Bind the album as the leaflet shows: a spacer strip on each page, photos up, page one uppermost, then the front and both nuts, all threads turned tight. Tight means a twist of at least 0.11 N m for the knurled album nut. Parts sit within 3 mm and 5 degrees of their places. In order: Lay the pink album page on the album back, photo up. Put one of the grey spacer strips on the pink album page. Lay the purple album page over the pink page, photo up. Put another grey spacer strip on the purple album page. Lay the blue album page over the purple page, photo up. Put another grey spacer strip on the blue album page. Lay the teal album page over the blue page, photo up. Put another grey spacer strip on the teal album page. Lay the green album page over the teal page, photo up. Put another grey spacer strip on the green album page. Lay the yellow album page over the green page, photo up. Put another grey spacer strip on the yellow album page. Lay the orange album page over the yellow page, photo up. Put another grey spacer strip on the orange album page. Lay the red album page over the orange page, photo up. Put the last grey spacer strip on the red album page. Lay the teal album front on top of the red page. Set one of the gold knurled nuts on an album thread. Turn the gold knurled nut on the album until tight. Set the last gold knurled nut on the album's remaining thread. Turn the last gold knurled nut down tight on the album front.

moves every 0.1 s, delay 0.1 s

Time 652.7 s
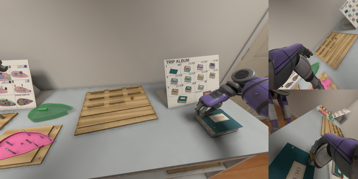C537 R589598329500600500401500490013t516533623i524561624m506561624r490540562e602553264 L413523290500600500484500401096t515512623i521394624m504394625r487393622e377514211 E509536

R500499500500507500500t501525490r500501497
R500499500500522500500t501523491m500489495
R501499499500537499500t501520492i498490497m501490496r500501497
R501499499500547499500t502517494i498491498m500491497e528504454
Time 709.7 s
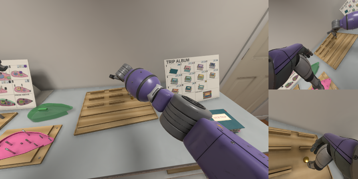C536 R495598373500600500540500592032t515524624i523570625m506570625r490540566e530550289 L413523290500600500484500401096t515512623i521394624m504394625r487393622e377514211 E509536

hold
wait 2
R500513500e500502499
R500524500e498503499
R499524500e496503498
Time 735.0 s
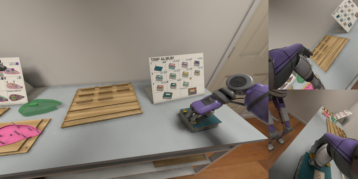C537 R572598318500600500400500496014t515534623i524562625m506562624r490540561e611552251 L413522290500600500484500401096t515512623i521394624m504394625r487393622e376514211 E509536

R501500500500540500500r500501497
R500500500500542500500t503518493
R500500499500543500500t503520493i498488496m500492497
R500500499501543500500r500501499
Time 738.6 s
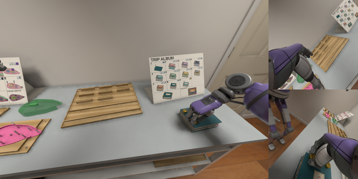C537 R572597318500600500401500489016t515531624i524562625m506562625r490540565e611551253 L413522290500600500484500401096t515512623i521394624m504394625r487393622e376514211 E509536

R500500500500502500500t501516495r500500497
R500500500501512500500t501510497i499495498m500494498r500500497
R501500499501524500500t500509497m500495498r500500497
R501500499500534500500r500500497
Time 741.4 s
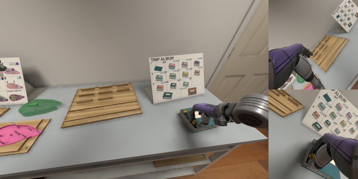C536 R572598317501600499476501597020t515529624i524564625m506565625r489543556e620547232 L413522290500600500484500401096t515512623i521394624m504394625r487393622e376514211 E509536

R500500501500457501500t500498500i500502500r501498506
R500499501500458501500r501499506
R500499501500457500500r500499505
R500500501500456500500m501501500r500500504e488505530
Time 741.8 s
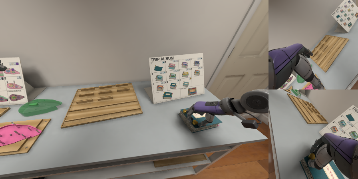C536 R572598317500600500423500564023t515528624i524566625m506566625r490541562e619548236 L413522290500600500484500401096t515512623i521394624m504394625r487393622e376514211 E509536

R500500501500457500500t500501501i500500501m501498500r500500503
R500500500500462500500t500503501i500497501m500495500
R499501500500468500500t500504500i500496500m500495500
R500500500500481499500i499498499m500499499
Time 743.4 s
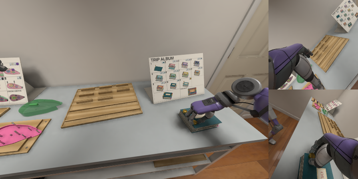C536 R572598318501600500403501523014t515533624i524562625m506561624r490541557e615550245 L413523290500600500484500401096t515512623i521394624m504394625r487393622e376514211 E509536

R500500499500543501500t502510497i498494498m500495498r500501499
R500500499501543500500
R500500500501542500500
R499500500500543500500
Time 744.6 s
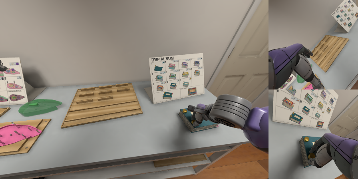C537 R572598317499600501553500585014t515532624i524562625m506561625r490544556e615553244 L413523290500600500484500401096t515512623i521394624m504394625r487393622e376514211 E509536

R500499500499502499500t499500500i500501500m500501500
R501500500499488499500t500499500i500501500m500502500
R501500500499475500500t500498500i500502500m500502500
R500501500500465500500t500498500i500502500m500503500
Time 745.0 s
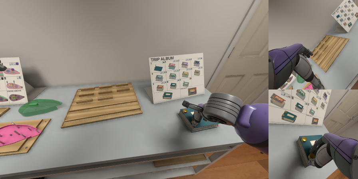C537 R572598317500600500558500582017t514530625i524563625m506562625r490544556e614553246 L413522290500600500484500401096t515512623i521394624m504394625r487393622e376514211 E509536

R500501499500460500500t500498500i500502500
R501500499500457500500m500502500r500498503
R501499500500456501500i500501500m500502500r500498505
R501500500500457501500t500499500
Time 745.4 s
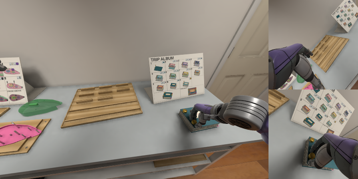C536 R572598317501600500504500600022t514528624i524566625m506565625r490543556e619548235 L413522290500600500484500401096t515512623i521394624m504394625r487393622e376514211 E509536

R501500501500457501500r500499504e502491497
R501500501500457501500t501499500r500499504
R501499501500457501500i500501500r500499504
R500500501500457501500
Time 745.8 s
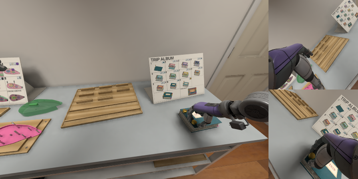C536 R572598317501600500444501583024t514527624i524566625m506567625r490541562e620545233 L413523290500600500484500401096t515512623i521394624m504394625r487393622e376514211 E509536

R500500501500458500500r500500502
R500500501500457500500
R500499501500457500500t500504500i500496500m500497500r500500501
R500500500500462500500t500505500i500495500m500496500
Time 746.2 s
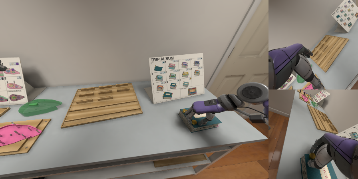C536 R572598318500600500405500533025t515527624i524567625m506567625r490540565e616549243 L413523290500600500484500401096t515512623i521394624m504394625r487393622e376514211 E509536

R500501500500471499500t500505500i500495500m500496500e487500525
R500500500499483499500t500503499i499499499m500499499
Rt501510496i499496498m500496498r500500498
Rt501513496i499494498m500495498r500500497
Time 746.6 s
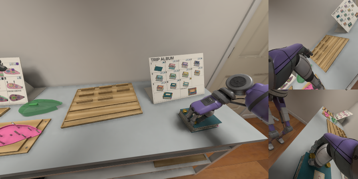C537 R572598318500600500401500490017t515531625i524563625m506564625r490540566e611550253 L413523290500600500484500401096t515512623i521394624m504394625r487393622e376514211 E509536

Rt501514495i499493498m500494497
R500499500500503500500t501518493i499491497m499491496r500500497
R500499500500514500500t501517494r500500497
R500499500501526500500t501517494m500491497
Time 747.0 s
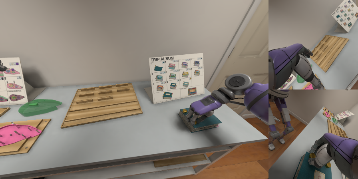C537 R572598318500600500400500491014t516534623i524562625m506563624r490540563e611550253 L413523290500600500484500401096t515512623i521394624m504394625r487393622e376514211 E509536

R500499499501536500500t502518494i498491498m500490497r500500497
R501499499500541500500
R500499500500543500500t503520493i498490497m500490496r500501497
R500499500501542500500e511488473
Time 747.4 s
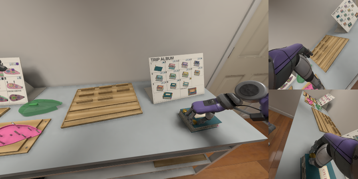C536 R572598317501600500408501539013t515534623i524561625m506562624r490540559e617549241 L413523290500600500484500401096t515512623i521394624m504394625r487393622e376514211 E509536

R500499499501544500500t503519493i498492497m500491496r500501498
R500499499501543500500t503516494i498493497m500492497r500501499
R499499499500542501500t503514495i498494498m500494498r500501499
R499499500500543501500t502513496r500501499
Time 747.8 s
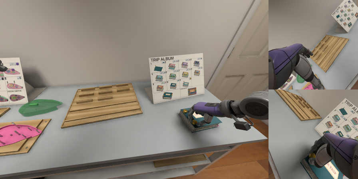C536 R572598317501600500449501586013t515534624i524561625m506562624r490542556e620545232 L413523290500600500484500401096t515512623i521394624m504394625r487393622e376514211 E509536

R499499500500544500500i499495499
R499499501500543499500t502512496i499494498
R499499501500543499500e490510527
R500499500500542500500t503511496i499495498
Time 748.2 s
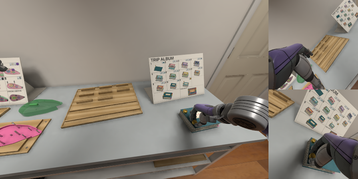C536 R572598317500600500511500599013t514533624i524561625m506563625r490543556e619549236 L413523290500600500484500401096t515512623i521394624m504394625r487393622e376514211 E509536

R500499500500538499500m500495498
R500500500500529499500t502508498i499497499m500496499
R500499500499517499500t500502500i500499500m500499500
R500499500499502499500t499500500i500501500m500501500
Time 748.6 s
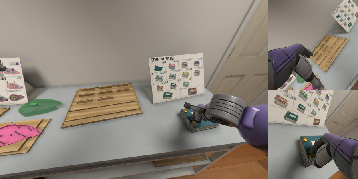C537 R572598317500600501561499579014t515533624i524561625m506563625r490543556e614553247 L413523290500600500484500401096t515512623i521394624m504394625r487393622e376514211 E509536

R500500500499487500500t499499500i500501500m500501500
R501500500500475500500t500499500i500502500m500502500
R501500500500465500500t500498500i500502500m500503500
R500500499500460500500i500502500
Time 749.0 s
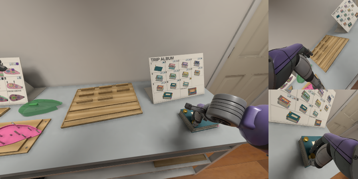C537 R572598318500600500548500587018t515531624i524563625m506564625r490543556e615552244 L413523290500600500484500401096t515512623i521394624m504394625r487393622e376514211 E509536

R501500499500458500500t500499499m500501500e512484473
R501500499500456500500t500498500i500501500r500499503
R501500500500457501500i500501500r500499505
R501501500500457501500i500501500r500499505
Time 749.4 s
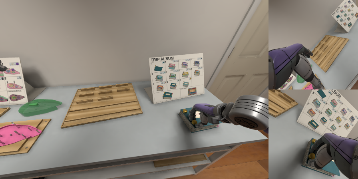C536 R572598317501600500488500599022t515529624i524565625m506566625r490542556e620546233 L413523290500600500484500401096t515512623i521394624m504394625r487393622e376514211 E509536

R501500501500456501500t500499500i500501500r500499506
R501500501500457501500r500499505
R500500501500457500500r500499504
R500500501500457500500
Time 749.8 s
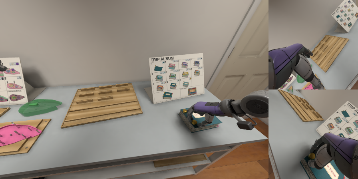C536 R572598317500600500432500573024t514527624i524566625m506566625r490541564e620546234 L413523290500600500484500401096t515512623i521394624m504394625r487393622e376514211 E509536

R500500501500457500500r500500501e488506530
R500500500500458500500t501503500i500498500m500497500
R499500500500462500500t501504500i500496500m500495500
R499500500499471500500t500504500m500495500
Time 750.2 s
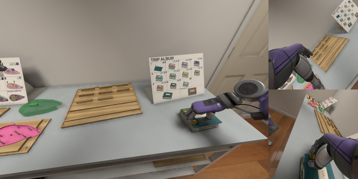C536 R572598318500600501401500517023t515528624i524566625m506566625r490540566e615549246 L413523290500600500484500401096t515512623i521394624m504394625r487393622e376514211 E509536

R500500500499483499500t500501500i500499500m500499500
Rt501513496i499495498m500495497r500500499
R500501500t503526490i498489496m499489494r500500497
Rt503529487i498487495m499487493
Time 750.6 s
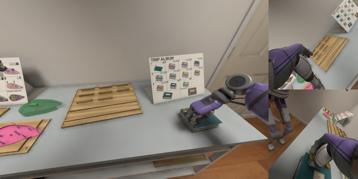C537 R572598318500600500401500489016t515531624i524562625m506562625r490540566e611550253 L413523290500600500484500401096t515512623i521394624m504394625r487393622e376514211 E509536

Rt502522492i498491497m500489496r500500497
Rt501516495m500491497r500500497
Ri498492498
R500499500500505500500t501514495i499493498m500492497r500500497
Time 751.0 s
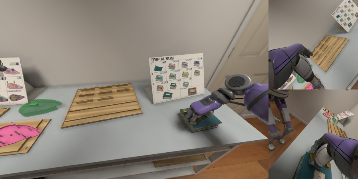C537 R572598318500600500401500490013t515533623i524561624m506561624r490540562e611550253 L413523290500600500484500401096t515512623i521394624m504394625r487393622e376514211 E509536

R501499500500516500500t501513495i499494498m500493497
R501499500500528500500t501512496m500494497r500501497e514494476
R501499500501536500500t501513496m500493497
R501499499501541500500t501516495i498493498m500492497r500501498
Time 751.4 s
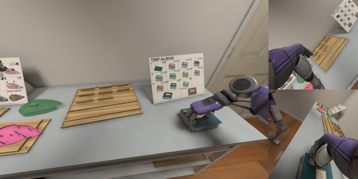C537 R572598318500600500401500512014t515533623i524561624m506561625r490541558e614549248 L413523290500600500484500401096t515512623i521394624m504394625r487393622e376514211 E509536

R500499499500543500500t502520493i498491497m500490496r500501499
R500499499500543500500
R500499500501544501500t502519493r500501499
R499499499501543501500t502518494
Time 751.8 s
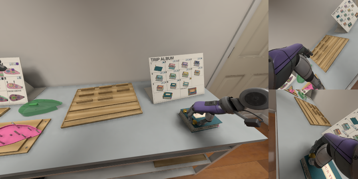C537 R572598317501600499427501568013t515533623i523561625m506561625r490542556e620546235 L413522290500600500484500401096t515512623i521394624m504394625r487393622e376514211 E509536

R499500499500542500500
R499500500500543500500t502517494i499492497m500491496
R499499500501543500500t501516494e497504510
R499499500501543500500t501515495i499493498
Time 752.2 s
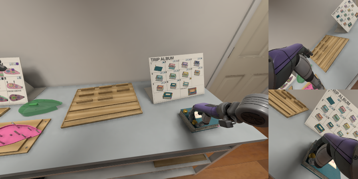C536 R572598317500600500482501598013t515533624i523561624m506561625r490543556e620546232 L413523290500600500484500401096t515512623i521394624m504394625r487393622e376514211 E509536

R499499501500543500500
R499499501500541500500t502515495m499492497
R500499501500536499500
R500499500499528499500t501509497i499496499m500495498e487507525
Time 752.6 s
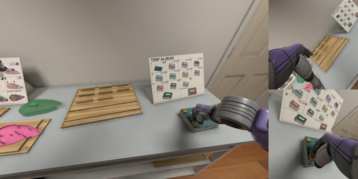C537 R572598317499600501543499590013t515533624i524561625m506561625r490543556e616550242 L413523290500600500484500401096t515512623i521394624m504394625r487393622e376514211 E509536

R500500500499515500500t500501500i500499500m501499500
R500500500499499500500t500499500i500501500m501501500
R501500499499484499500t500499500i500501500m500501500
R501500499500473499500t500499500i500502500m500502500
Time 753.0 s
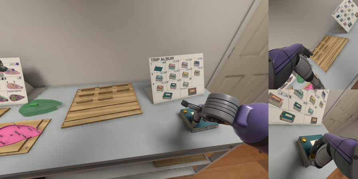C537 R572598318500600501562500578016t515531624i524562625m506562625r490543556e613552247 L413523290500600500484500401096t515512623i521394624m504394625r487393622e376514211 E509536

R500500499500464500500t500498500i500502500m500503500
R500500499499458500500i500502500
R501500500500458500500
R501500500500458501500r500500501
